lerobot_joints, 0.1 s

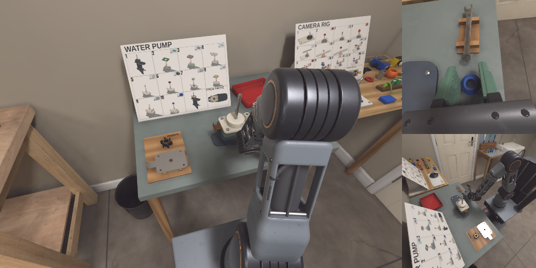R joints 17 17 139 -100 52 -29, 369 -248 32, 13 -85 -51, -99 -16 1, 30. Torso joints 424. Base. Head -14 49. Camera 16 147 590, 64 -16 -75, -25 -97 0
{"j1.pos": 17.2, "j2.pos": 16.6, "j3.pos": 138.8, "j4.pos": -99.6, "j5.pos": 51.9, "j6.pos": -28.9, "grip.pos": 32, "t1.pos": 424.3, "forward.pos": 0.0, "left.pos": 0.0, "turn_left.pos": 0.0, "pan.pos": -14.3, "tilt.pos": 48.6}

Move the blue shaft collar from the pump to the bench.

{"j1.pos": 17.2, "j2.pos": 18.2, "j3.pos": 138.8, "j4.pos": -100.8, "j5.pos": 52.2, "j6.pos": -27.0, "grip.pos": 0, "t1.pos": 424.3, "forward.pos": 0.0, "left.pos": 0.0, "turn_left.pos": 0.0, "pan.pos": -14.3, "tilt.pos": 48.6}
